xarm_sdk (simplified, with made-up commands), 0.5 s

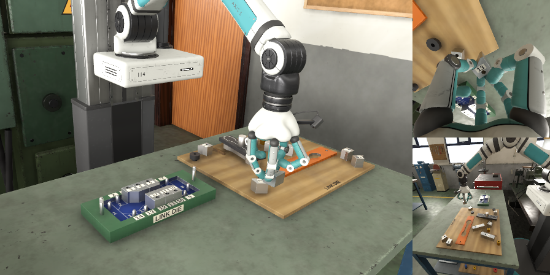R 707 -72 92, 0 0 -100, 11 -99 0, 18, tips 0 -27 146, 26 -8 108, 8 9 146, -7 8 147, -25 -9 108. Base. Camera 1150 -684 457, -68 64 -36, 67 74 6
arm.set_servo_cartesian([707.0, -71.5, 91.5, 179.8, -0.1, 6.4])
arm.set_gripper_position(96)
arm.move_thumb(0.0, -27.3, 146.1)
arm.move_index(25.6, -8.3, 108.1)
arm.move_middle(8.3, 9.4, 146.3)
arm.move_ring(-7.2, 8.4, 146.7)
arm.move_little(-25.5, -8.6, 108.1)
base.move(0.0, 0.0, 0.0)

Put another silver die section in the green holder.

arm.set_servo_cartesian([656.4, -176.5, 107.4, 180.0, -0.1, 53.0])
arm.set_gripper_position(18)
arm.move_thumb(0.0, -18.1, 141.8)
arm.move_index(25.6, -8.2, 108.5)
arm.move_middle(5.0, 3.1, 142.5)
arm.move_ring(-3.5, 0.4, 142.0)
arm.move_little(-25.5, -8.5, 108.4)
base.move(-0.2, 0.0, 0.0)
